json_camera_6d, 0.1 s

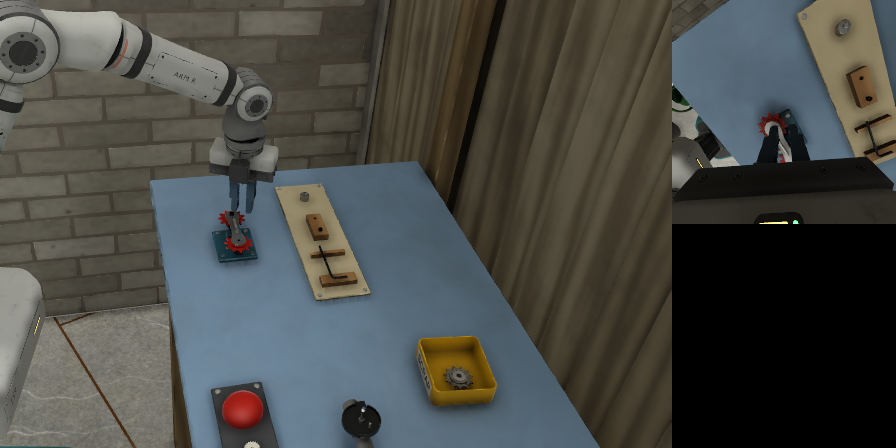R -169 -36 1380, -11 78 62, 99 16 -3, 15. Camera 910, 11 -78 -61
{"arm": {"position": [-0.169, -0.036, 1.380], "rotation": [0.126, -0.608, 0.784, 0.986, 0.161, -0.033], "gripper": 0.015}}

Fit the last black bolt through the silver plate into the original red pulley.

{"arm": {"position": [-0.142, -0.035, 1.382], "rotation": [-0.323, -0.613, 0.721, 0.941, -0.128, 0.313], "gripper": 0.015}}
